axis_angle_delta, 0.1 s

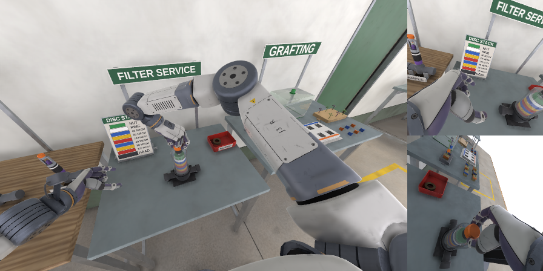R 558 -64 234, 0 0 -100, -36 -93 0, 28, tips 15 24 124, 23 68 125, 6 67 125, -10 43 56, -22 42 51. L 514 192 193, 26 -72 -64, -94 -33 -1, 49, tips 15 -3 124, 15 -90 126, 6 -43 74, -10 -40 66, -21 -39 60. Base. Camera 129 -29 649, 71 -26 -65, -34 -94 0

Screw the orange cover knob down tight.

right position: 0.1 0.0 0.0; rotation: -0.02 -0.01 1.00 0.7; gripper: 1.3; thumb: 0.2 1.2 -0.2; index: 0.0 -0.7 -0.1; middle: 0.0 -0.4 -0.1; ring: -0.1 0.0 0.0; little: 0.1 -0.1 0.0
left position: 0.0 0.0 -0.1; gripper: 4.8; thumb: 0.0 0.0 0.0; middle: 0.0 0.1 -0.1; ring: 0.0 0.0 0.0; little: 0.0 0.0 0.0
base: 0.0 0.0 0.0
